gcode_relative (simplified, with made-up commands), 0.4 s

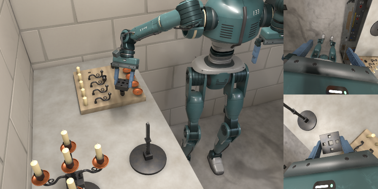R 269 -565 1081, 45 -20 -87, -39 -92 0, 58. L 417 -4 1258, 0 0 -100, 0 -100 0, 110. Base. Camera 1214 -563 1780, -77 7 -63, 10 99 -2

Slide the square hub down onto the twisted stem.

T1 G91 G1 X103.9 Y31.5 Z22.2 A0.0 B-0.2 C13.2 S47.9
